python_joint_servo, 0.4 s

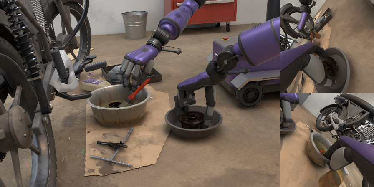R joints 51 8 -66 64 -3 -18 30, 844 103 108, 35 16 -92, 63 69 36, 4, tips 27 68 216, 36 94 219, 7 101 219, -21 111 213, -48 96 191. L joints 26 53 -50 95 47 -22 -28, 601 411 55, 18 12 -98, -54 84 1, 113, tips 26 -11 218, 42 -148 219, 10 -154 219, -18 -76 98, -39 -74 89. Torso joints 98. Camera 928 1676 701, -6 -93 -37, -99 9 -6
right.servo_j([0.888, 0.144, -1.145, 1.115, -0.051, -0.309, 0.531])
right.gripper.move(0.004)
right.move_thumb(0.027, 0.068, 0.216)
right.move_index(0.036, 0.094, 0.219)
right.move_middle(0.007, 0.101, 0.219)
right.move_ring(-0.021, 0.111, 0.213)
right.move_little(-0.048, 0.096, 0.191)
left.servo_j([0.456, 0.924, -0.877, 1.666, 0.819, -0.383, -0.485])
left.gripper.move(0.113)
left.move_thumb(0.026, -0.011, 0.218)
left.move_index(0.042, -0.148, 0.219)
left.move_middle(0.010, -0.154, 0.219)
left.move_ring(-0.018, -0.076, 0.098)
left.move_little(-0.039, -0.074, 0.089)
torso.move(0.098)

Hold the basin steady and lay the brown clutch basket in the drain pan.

right.servo_j([0.897, 0.144, -1.156, 1.119, -0.031, -0.335, 0.532])
right.gripper.move(0.000)
right.move_thumb(0.030, 0.097, 0.205)
right.move_index(0.035, 0.074, 0.211)
right.move_middle(0.007, 0.091, 0.214)
right.move_ring(-0.021, 0.106, 0.211)
left.servo_j([0.457, 0.908, -0.886, 1.635, 0.820, -0.367, -0.498])
left.gripper.move(0.098)
left.move_thumb(0.027, -0.050, 0.214)
left.move_index(0.040, -0.130, 0.218)
left.move_middle(0.010, -0.134, 0.217)
left.move_little(-0.038, -0.073, 0.089)
